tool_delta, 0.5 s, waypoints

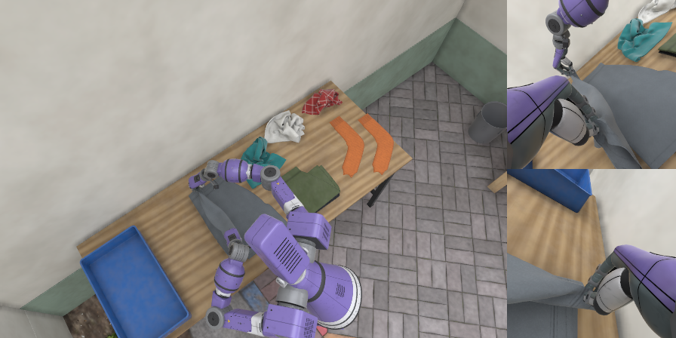R -378 1876 783, -1 100 9, -98 1 -20, 0, tips 17 45 122, 20 60 126, 4 56 125, -12 51 122. L -163 1765 468, 0 100 0, 42 0 -91, 0, tips 16 -45 122, 21 -57 126, 5 -52 123, -12 -50 122. Base. Camera 1983, -4 90 43, 100 5 0

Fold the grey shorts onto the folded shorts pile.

R500500500500500500500t503530483i500474488m501489494r500501500 Lt504468481i498525488m500508496r500500500 B454443500
